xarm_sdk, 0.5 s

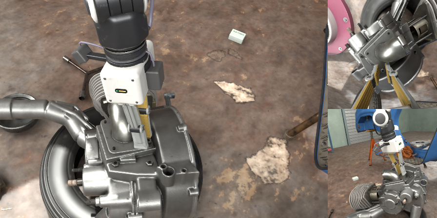R 365 -306 338, -18 -18 -97, 96 -26 -13, 18. Camera 24 -275 871, 60 -11 -79, -4 -99 10
arm.set_servo_cartesian([364.9, -306.4, 337.7, -172.2, 12.8, 76.7])
arm.set_gripper_position(109)

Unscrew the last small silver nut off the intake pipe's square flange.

arm.set_servo_cartesian([360.4, -306.2, 338.3, -170.5, 6.8, 97.4])
arm.set_gripper_position(44)
